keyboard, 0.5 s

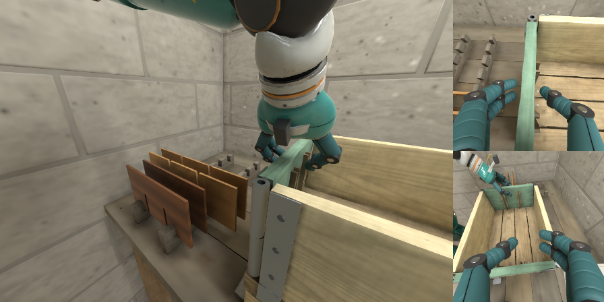R 446 -15 93, -57 64 51, 67 0 74, 34, tips 0 -26 146, 12 25 147, -12 25 147. L 121 111 252, 35 78 52, 81 2 -59, 37, tips 0 27 145, 12 -27 146, -12 -27 146. Base. Head 31 21. Camera 1076, 0 35 94, 100 0 0

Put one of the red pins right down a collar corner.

R> d27 f10 s60 k4 e7 l3 x1 L> a4 r58 w3
